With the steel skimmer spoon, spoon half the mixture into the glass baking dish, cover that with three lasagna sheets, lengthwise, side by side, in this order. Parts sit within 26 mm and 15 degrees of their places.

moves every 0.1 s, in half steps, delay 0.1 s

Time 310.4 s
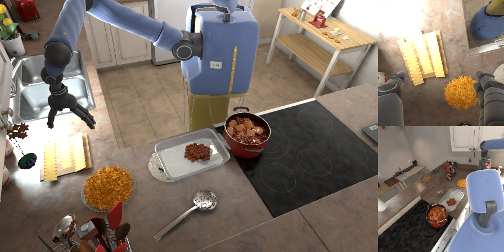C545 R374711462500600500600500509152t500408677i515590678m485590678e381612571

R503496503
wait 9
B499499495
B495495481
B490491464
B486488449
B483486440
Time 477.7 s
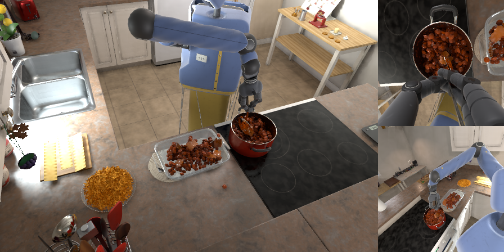C545 R585713502522597510403523493000t500502673i515502677m485507677e459611506

R516498516505538496500e492516494
R518498517505540496500
R518498517504540494500
R520498516504538494500m500481491
R521498512505538490500
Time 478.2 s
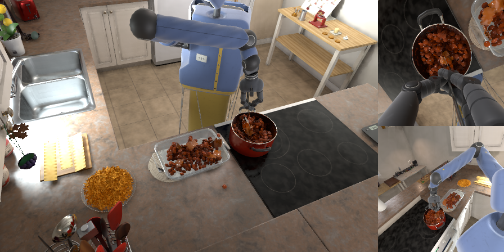C545 R588713505523597501406522526000t500502673i515502677m485507677e461611506

R518500504504538486500
R504506501504532480500
R494512500501524472500
R477520501499514465500
R467528507495506460500
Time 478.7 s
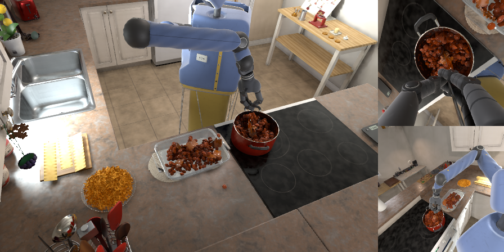C545 R589715505537593494421534550000t500502673i515502677m485507677e453620504

R463536508496502457500
R467540507496500457500e352642518
R472546505496498457500
R477548506494498458500
R480542505494500458500
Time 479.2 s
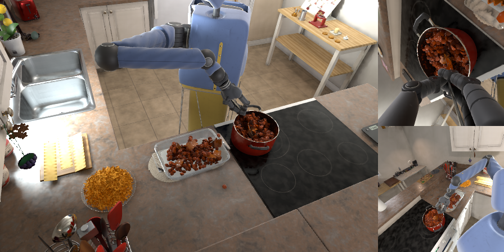C545 R579724507566575491438561549000t500502673i515502677m485507677e419649506

R485532505495500460500
R482518504495500461500
R477504501495500461500
R469498502495500460500e399630600
R465498501493500456500e403630613
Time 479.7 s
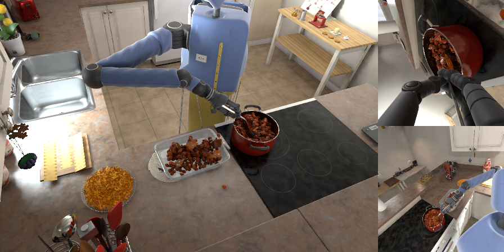C545 R572729507586550488460579547000t500503673i515502677m485507677e394684521

R463502498493500456500e417636617
R465504495493500456500e434632615
R468508494493500456500e451616605
R472506493494500458500
R476500491495500460500
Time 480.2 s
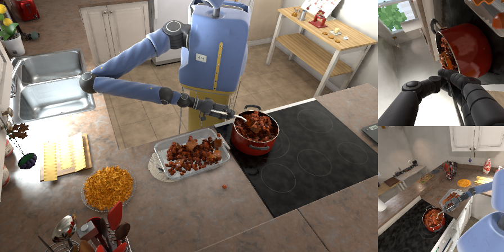C545 R563729506598516486491590542000t500502673i515502677m485507677e376713546

R476494491495500461500
R476488491497500467500
R481482494498500475500
R490488497497502486500
hold
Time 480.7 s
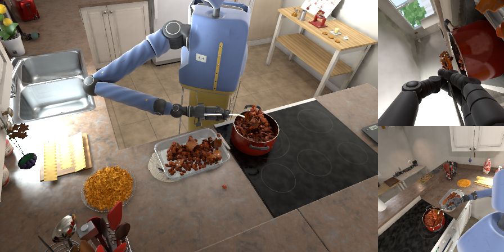C545 R556726503599490486514591539000t500502673i515502677m485507677e372729560

R503496501499500496500
hold
hold
hold
hold
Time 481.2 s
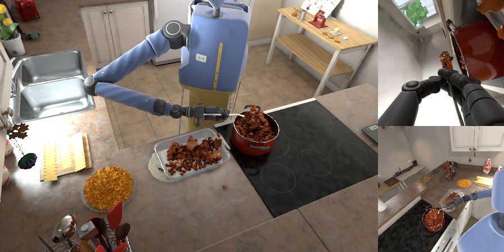C545 R556726503598489486516591539000t500502673i515502677m485507677e372730561

hold
hold
hold
R480498486501496497500
R457498466501494497500
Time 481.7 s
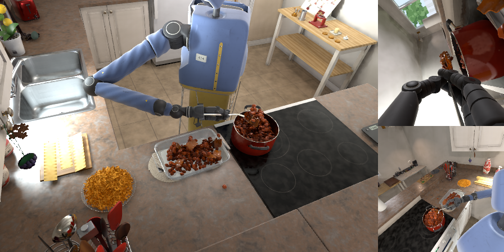C545 R555726503598488487516591539000t500502673i515502677m485507677e372730561

R435496446500490500500e475466521
R425496435500488500500e478462516
R419498428501488497500e483468512
R419498428501486497500e487474506
R417496429499486498500e492478501
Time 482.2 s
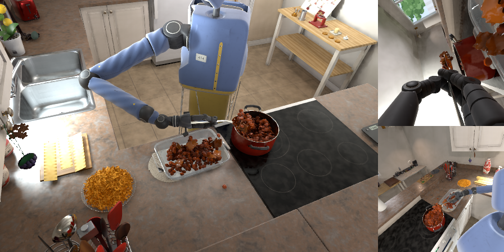C545 R536726488599488496512590541000t500502673i515502677m485507677e367722565

R417494431499488498500e497484497
R414500434502492499500e494486502
R413500443500494500500e492484507
R409502455499500503500e486482520
R406506466501506504500e478480535
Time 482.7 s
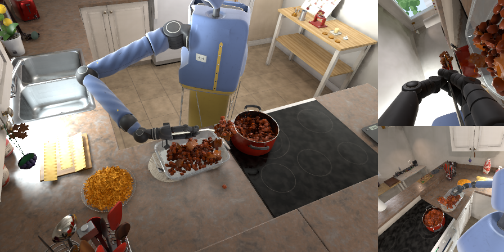C545 R510726470599489505508590542000t500502673i515502677m485507677e364714566

R402508474502508506500e474478543
R405506475500508506500
R407506475499510504500
R408506476499510504500
R408508476500510506500
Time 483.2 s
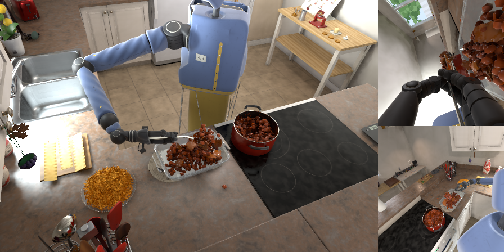C545 R483729462600495496506591542000t500502673i515502677m485507677e358708577

R405506475500510506500
R409506476499510504500
R409506476500508506500
R409506476502508506500
R411502475500510506500
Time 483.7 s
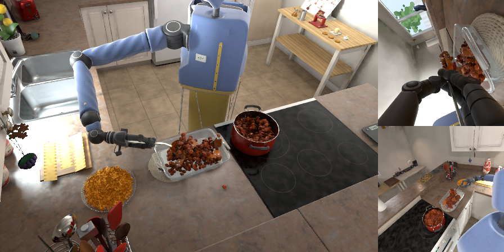C545 R460732456599501489504591542000t500502673i515502677m485507677e355704583

R428498480501508515500
R447486482502506525500
R478474486505504532500
R506470492506502536500e501432478
R525470498507500538500e508438474
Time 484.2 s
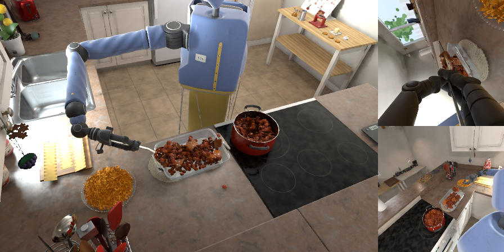C545 R445730451596521483489589544000t500502673i515502677m485507677e353691585

R531472498507500538500e510436467
R535468497507500538500e514430461
R539466495507498538500
R543462496507498538500
R549456494507498538500
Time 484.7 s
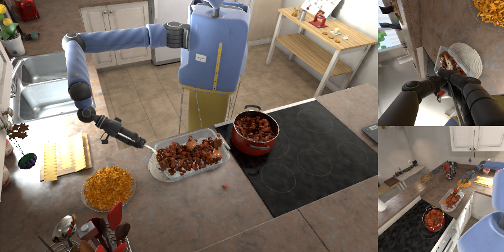C545 R453724449583553485460578549000t500502673i515502677m485506677e355674577

R551456495507500538500
R555456494507500538500
R557458493507500538500
R559464493507498538500
R563468491507498538500e569414424
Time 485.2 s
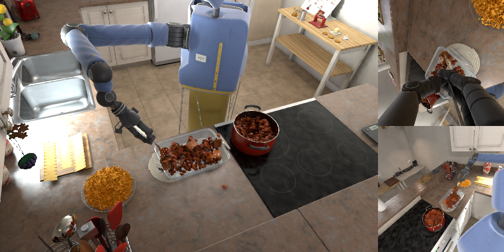C545 R465715447561579488437557553000t500502673i515502677m485506677e365653561

R564474491507500538500e581402426
R567478492507500538500e591402425
R568482494507500538500e601410424
R567488492506500536500e611410429
R563492491505500534500e615410440
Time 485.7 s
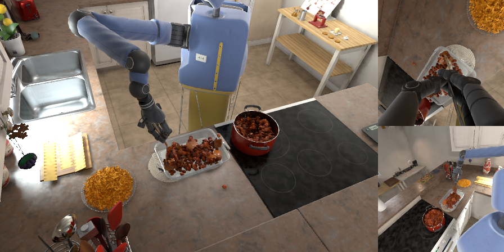C545 R481710445531595493422529555000t500502673i515502676m485506677e387628541

R551494493505500528500e602424453
R537498498503500520500e578446467
R517498501501500510500e543474483
hold
hold
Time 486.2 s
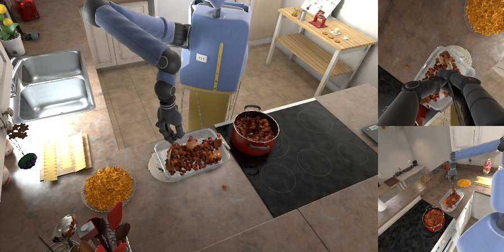C545 R490710443513599496418512556000t500502673i515502676m485506677e410611531

hold
hold
R507496502
R507496502
hold
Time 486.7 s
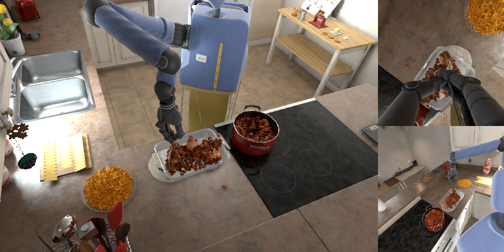C545 R490710443513599496418513556000t500502673i515502676m485506677e410611531

R504496501
hold
hold
hold
hold
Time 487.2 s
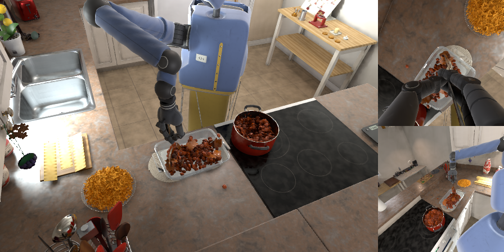C545 R490710443513599496418513556000t500502673i515502676m485506677e410611531

hold
hold
hold
hold
hold
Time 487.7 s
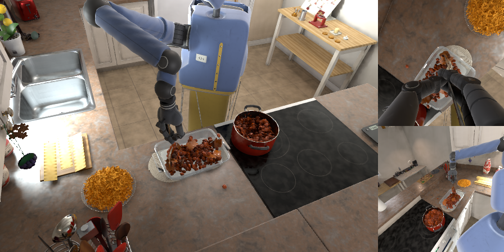C545 R490710443513599496418513556000t500502673i515502676m485506677e410611531

hold
hold
hold
hold
hold
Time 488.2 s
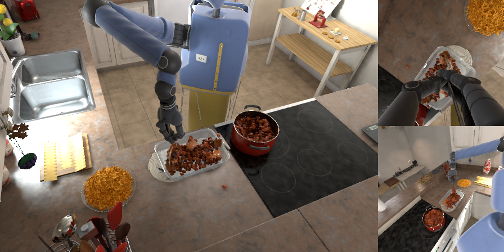C545 R490710443513599496418513556000t500502673i515502676m485506677e410611531

hold
hold
R509464508499498498500e507478508
R520432514501494496500e517448526
R541428528501490491500e515454525
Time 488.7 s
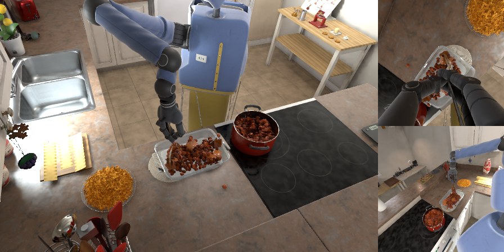C545 R491706444514599497418514555000t500502673i515502676m485506677e411609532

R560448539502486489500e503482514
R569466542502484487500
R572478543503484484500
R576482544503484484500
R576482544503484484500e489528487
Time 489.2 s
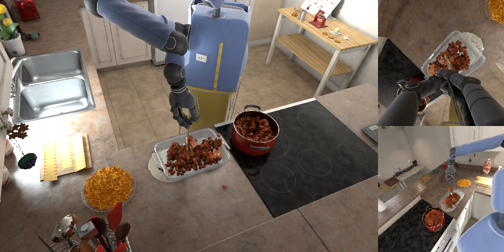C545 R507695454525597501413522544000t500502673i515502676m485506677e412603536

R579482545503484484500e490532482
R578484543503484484500
R577484541503484484500
R577486541503484484500
R579484541503486484500
